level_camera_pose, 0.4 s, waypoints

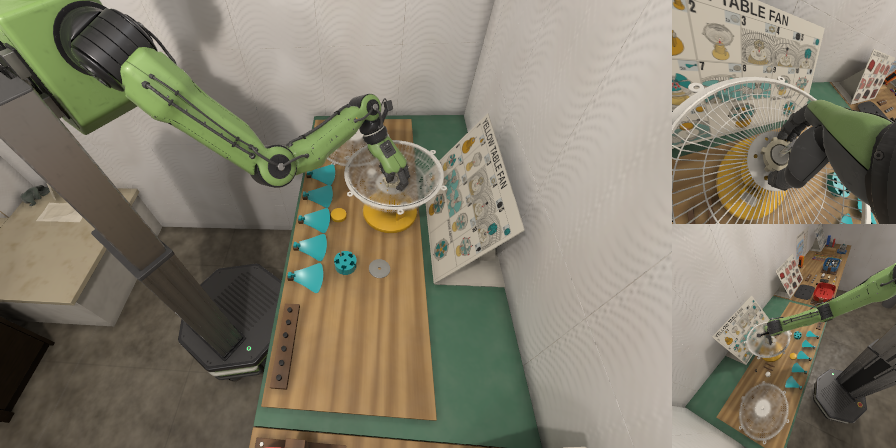R 116 719 713, 3 99 14, 60 10 -80, 52, tips 14 12 124, 25 76 126, 7 81 125, -10 43 56. Base. Camera 887, -5 79 61, 100 7 0
R529680428503599514560510420052t500500500i500500500m500500500r500500500 B500500500

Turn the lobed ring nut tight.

R529680428503599514560509420075t500491500i499515499m499511500r500497509
